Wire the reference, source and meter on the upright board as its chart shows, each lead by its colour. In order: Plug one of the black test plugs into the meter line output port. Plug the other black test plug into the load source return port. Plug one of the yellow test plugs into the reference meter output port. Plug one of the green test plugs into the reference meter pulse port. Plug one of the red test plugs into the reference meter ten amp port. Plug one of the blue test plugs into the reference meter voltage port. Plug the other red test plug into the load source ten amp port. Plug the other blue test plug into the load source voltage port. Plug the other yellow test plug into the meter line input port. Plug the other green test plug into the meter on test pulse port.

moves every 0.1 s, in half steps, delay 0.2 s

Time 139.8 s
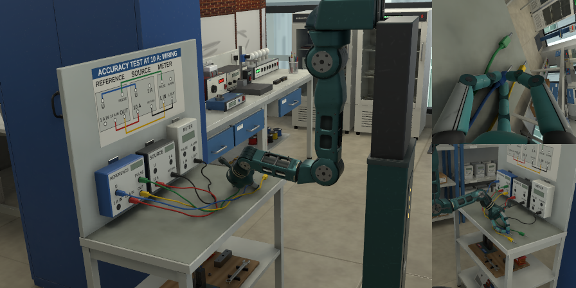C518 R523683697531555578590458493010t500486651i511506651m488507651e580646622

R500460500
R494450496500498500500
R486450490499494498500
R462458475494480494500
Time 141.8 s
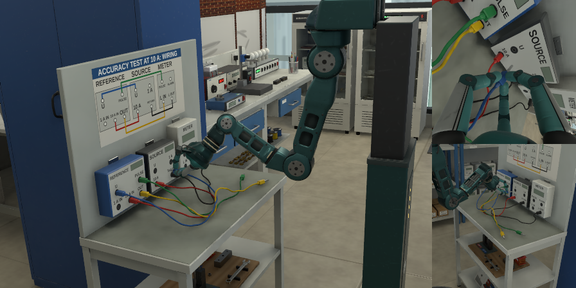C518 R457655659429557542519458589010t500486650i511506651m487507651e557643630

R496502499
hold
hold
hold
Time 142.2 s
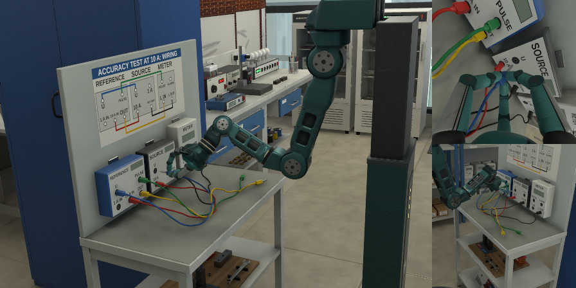C518 R455655659426556538515459590010t500486650i511506651m487507651e556642631

hold
hold
R487498507499498498500
R475498513499498496500
R471498514
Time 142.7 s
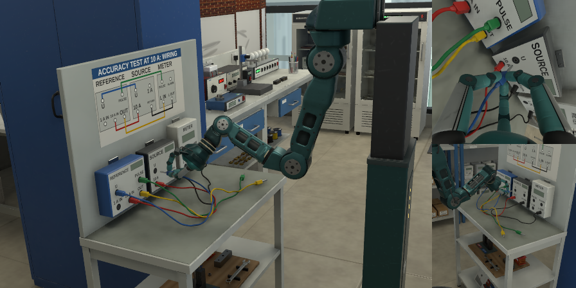C518 R454655659426556538514459590010t500486650i511506651m487507651e555642632

R473500514499500498500
R477500512
R479498512
R479498512
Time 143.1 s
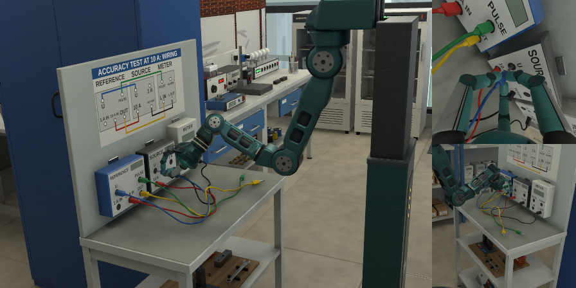C518 R448655662427558537513459590010t500486650i511506651m487507651e549640634

R476500515
R474500516
R470498517
R473500514
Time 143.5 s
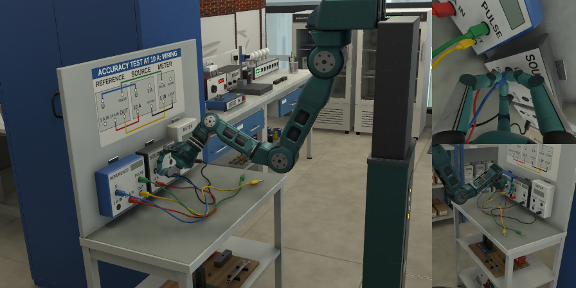C518 R445655664427558537513459590010t500486650i511506651m487507650e546638636

R484500510
R498500501
R508500497
R508500497
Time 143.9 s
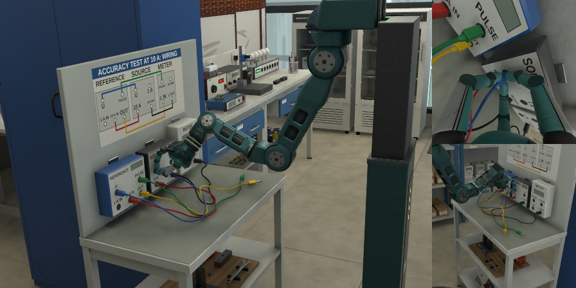C518 R444655665427558537513459590010t500486650i511506651m487507651e545638636

hold
hold
hold
hold
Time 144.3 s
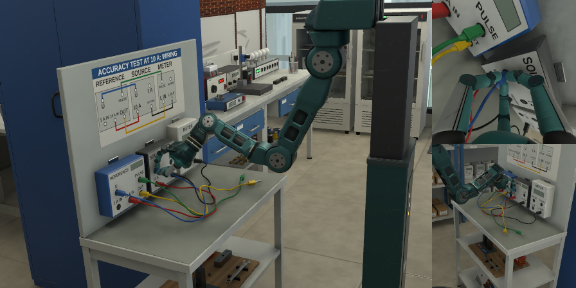C518 R444655665427557537514459590010t500486650i511506651m487507651e546638636

R507500495t500522487i498499499m528484479
R511500494t500510495i499499500m514492492
R514498493t500499500i501500500m501500500
R519494489m499500500
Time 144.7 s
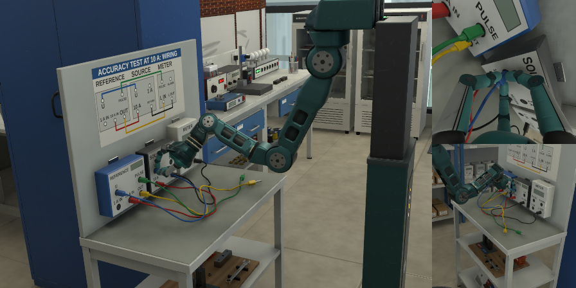C518 R444655665427557537514459590010t500486651i510506651m487507651e546638636

R536484481t500499499i503502500m499501499
R547470477499504496500t500499499i503502500m499501499
R553456483496522489500t500495501i507504501m496502500
R557446493495540480500t500495502i507504501m495503501
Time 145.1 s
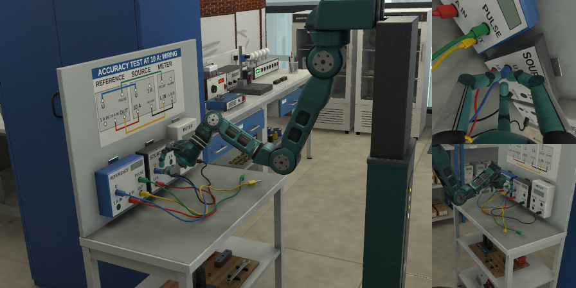C518 R451651661428558538514459590014t500484650i512507651m486508651e550640634

R568456506495552479500t500495502
R581470520493560481500i504502501
R594486532493564487500m498501501
R601496541496566495500t500499500
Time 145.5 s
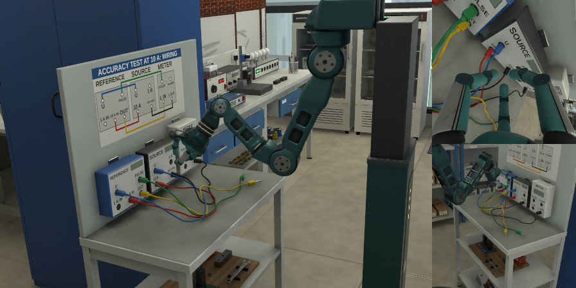C518 R467642663454569556540459582026t500478652i518511652m481511652e548640631

R605502544499566498500
R605504546502566499500
R606506547504566501500
R608506549506564500500
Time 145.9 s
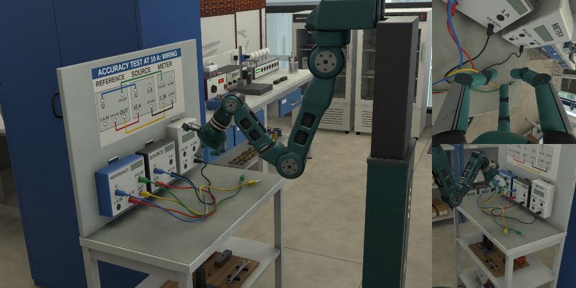C518 R490642672487570570573460555028t500478652i520511653m480511652e555642629

R608506549508564499500
R604510548508564497500
R588524545507566495500
R566544538504566492500
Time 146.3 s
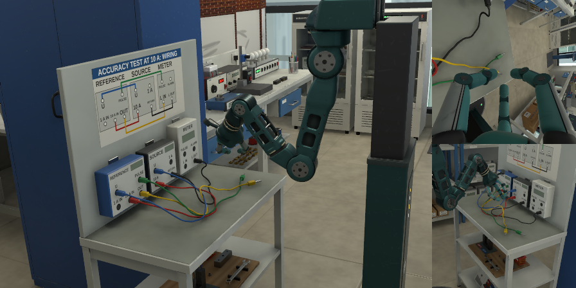C518 R515644683521567571590458513028t500477652i520511653m480511652e563644628

R540562530500566489500
R521576524500564489500
R511586519508558497500
R508588516515550505500
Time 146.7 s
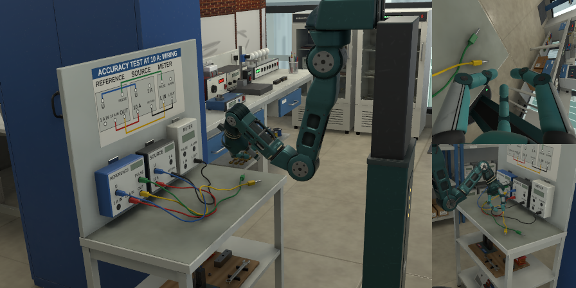C518 R526657689557564552582452469029t500477652i520511653m480511652e561644630

R507572513515536507500
R503552509513522506500
R501528504508510504500
hold
